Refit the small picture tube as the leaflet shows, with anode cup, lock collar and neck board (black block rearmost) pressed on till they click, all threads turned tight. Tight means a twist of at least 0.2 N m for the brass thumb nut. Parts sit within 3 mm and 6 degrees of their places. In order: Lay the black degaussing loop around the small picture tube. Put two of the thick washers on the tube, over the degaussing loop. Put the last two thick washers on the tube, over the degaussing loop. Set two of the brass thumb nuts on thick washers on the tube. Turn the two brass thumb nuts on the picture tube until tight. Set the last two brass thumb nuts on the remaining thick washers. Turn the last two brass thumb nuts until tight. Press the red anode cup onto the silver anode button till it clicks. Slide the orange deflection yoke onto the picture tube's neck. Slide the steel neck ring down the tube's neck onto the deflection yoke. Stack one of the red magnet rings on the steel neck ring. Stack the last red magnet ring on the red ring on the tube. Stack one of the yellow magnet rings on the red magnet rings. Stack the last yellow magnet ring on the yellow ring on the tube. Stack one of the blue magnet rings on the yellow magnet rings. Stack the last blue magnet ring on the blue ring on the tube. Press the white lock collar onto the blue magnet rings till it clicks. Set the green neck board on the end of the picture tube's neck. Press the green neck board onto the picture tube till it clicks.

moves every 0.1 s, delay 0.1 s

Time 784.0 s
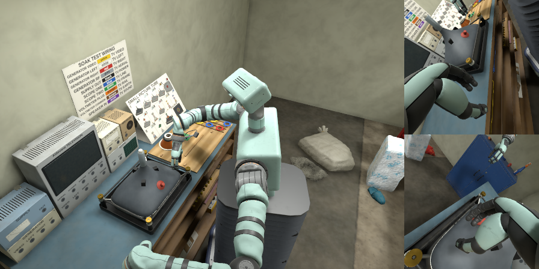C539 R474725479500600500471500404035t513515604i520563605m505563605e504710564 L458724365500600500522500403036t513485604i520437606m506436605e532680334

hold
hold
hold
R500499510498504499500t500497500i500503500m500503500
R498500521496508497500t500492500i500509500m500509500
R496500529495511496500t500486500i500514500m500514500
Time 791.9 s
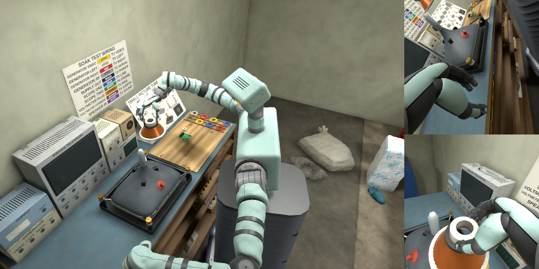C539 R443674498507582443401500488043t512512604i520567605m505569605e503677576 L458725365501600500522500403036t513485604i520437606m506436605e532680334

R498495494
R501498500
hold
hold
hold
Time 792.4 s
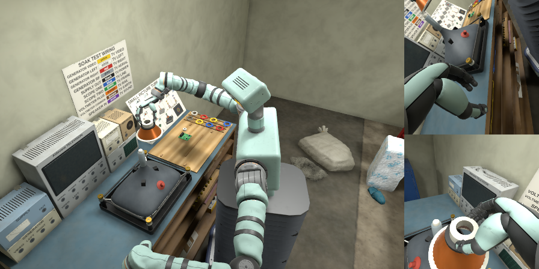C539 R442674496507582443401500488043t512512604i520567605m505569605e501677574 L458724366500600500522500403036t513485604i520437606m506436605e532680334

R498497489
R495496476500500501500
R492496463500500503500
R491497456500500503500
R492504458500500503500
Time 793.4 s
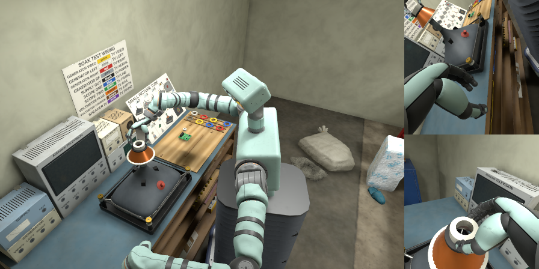C539 R436687471503582443401495487043t512512604i520567605m505569605e492684558 L458725365500600500522500403036t513485604i520437606m506436605e532680334

R502516501
R502511500500500501500
R502508500
R501507501
R501509501
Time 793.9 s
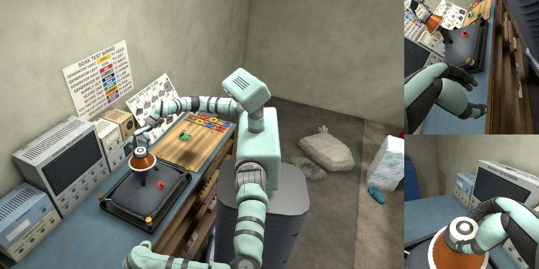C539 R436694471503582443401495487043t512512604i520566605m505569605e493689558 L458725365500600500522500403036t513485604i520437606m506436605e532680334

R501510501
R501514501
R501520501
R501523501
R502523501
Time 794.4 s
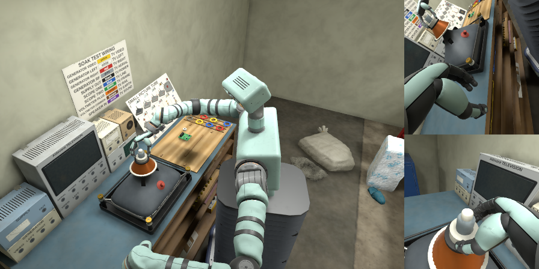C539 R436705471503582443401495487043t512512604i520566605m505569605e495696559 L458725365500600500522500403036t513485604i520437606m506436605e532680334

R502518501
R501511501
hold
R502499501
hold
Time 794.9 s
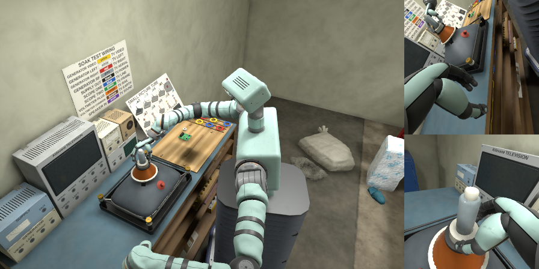C539 R436712471503582443401495487044t513511604i520567605m505569605e496700559 L458725365500600500522500403036t513485604i520437606m506436605e532680334

R501498501
R501499501t501517498i500491499m500492498
Rt500506500i500497500m500497500
Rt500499500i500501500m500501500
Rt500499500i500501500
Rt500498500i500502500m500503500
Rt500498500i500502500m500503500
Rt500494500i500504500m500505500
Rt500496500m500502500
hold
Rm500499500
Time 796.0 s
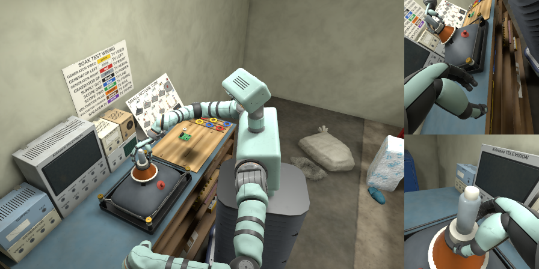C539 R436712471503582443401495487055t513505604i520572606m505573605e496701559 L458725365500600500522500403036t513485604i520437606m506436605e532680334

R501496502t500501500
R501486507
R501476515
R505470526
R510470535
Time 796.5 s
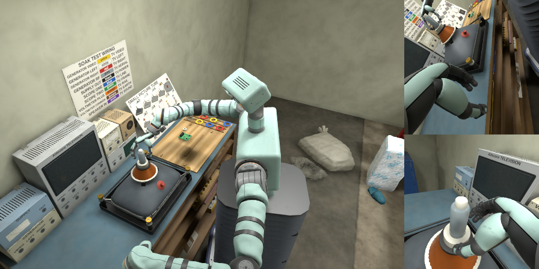C539 R436704477503582443401495488054t513506604i520572606m505573605e497695564 L458725365501600500522500403036t513485604i520437606m506436605e532680334

R515479543
R519491548501499500500
R521499549502498500500e531502534
R520503549502497500500
R519507550503496501500
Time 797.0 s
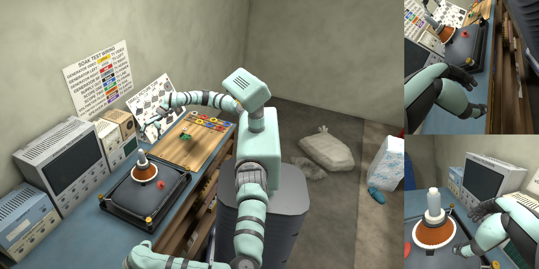C539 R444699500503583445401494486054t513506604i520572606m505573605e508693579 L458724365500600500522500403036t513485604i520437606m506436605e532680334

R518510550504494501500
R517512548505493502500
R516514548506493502500
R515516549507492502500e532504515
R514516548507492502500
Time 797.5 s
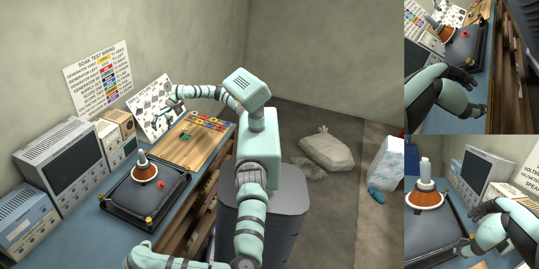C539 R454706529505588454404492473054t513506604i520572606m505573605e532694595 L458724365500600500522500403036t513485604i520437606m506436605e532680334

R514517548507492502500
R515517549507492502500
R515517548507492503500
R515517548507492503500
R515517548507492502500
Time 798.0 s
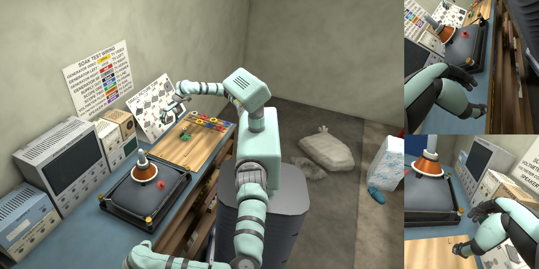C539 R462716555506594466410491458054t513506604i520572606m505573605e548694600 L458724366500600500522500403036t513485604i520437606m506436605e532680334

R515517547506492502500e517505502
R515517548507492502500e514506501
R515517548507492502500e511506500
R515517548507492502500
R515518547507492502500
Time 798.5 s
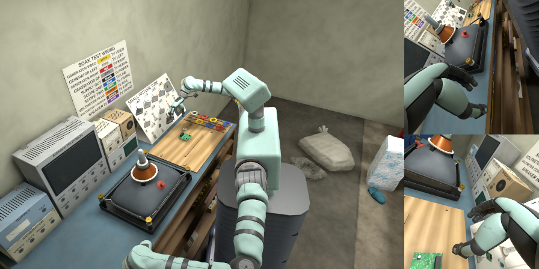C539 R469725581506597478418492444054t513506604i520572606m505573605e556696600 L458724366500600500522500403036t513485604i520437606m506436605e532680334

R516518547507492502500
R516517548507492503500
R515517548508492503500
R515517547508492502500
R515518547507492502500
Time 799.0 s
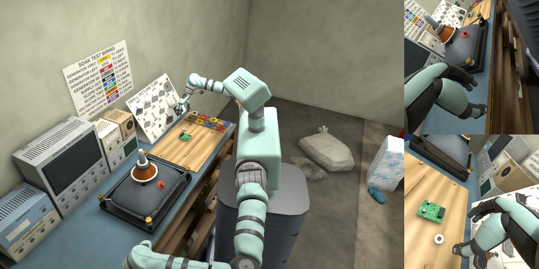C539 R476734605503599489427495432054t513506604i520572606m505573605e557698600 L458724366500600500522500403036t513485604i520437606m506436605e532680334

R515520546507493502500
R513528539507494502500
R511535530505495501500
R507533518504497500500
R504527507
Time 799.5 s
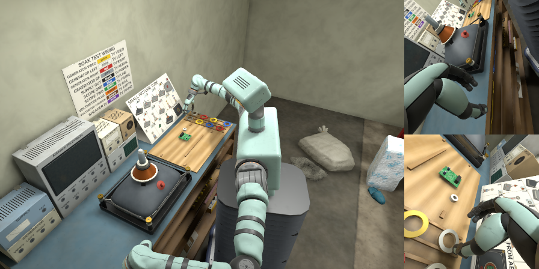C539 R482749626500600498435498424054t513506604i520572606m505573605e549702598 L458724366500600500522500403036t513485604i520437606m506436605e532680334

R502516501
hold
hold
hold
R501505499
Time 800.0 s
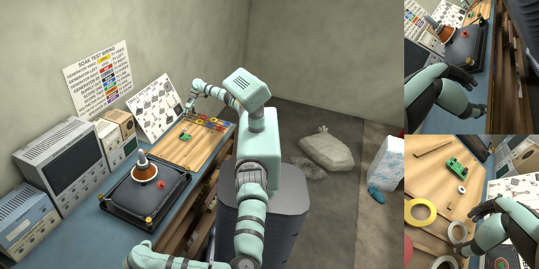C539 R482755627500600500435500424054t513506604i520572606m505573605e547705596 L458724366500600500522500403036t513485604i520437606m506436605e532680334

R501512499
R501513499
R501511499
R501506499
hold
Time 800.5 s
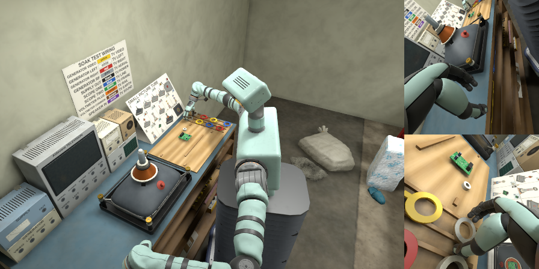C539 R482761626500600500435500424054t513506604i520572606m505573605e545707595 L458724366500600500522500403036t513485604i520437606m506436605e532680334

hold
hold
Rt500505500i500496500m500495500
hold
Rt500505500i500496500m500495500
Rt500504500i500495500m500495500
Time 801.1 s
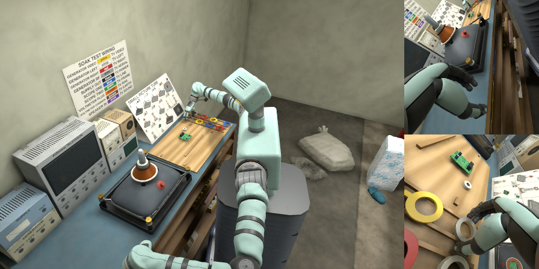C539 R482761626500600500435500424046t513510605i520569606m505568605e545707595 L458724366500600500522500403036t513485604i520437606m506436605e532680334

Rt500504500i500495500m500495500
Rt500504500i500495500m500495500
Rt500499500i500500499m500495500
Rt500501500i500499500m500499500
Rt500506499i500497499m500497499
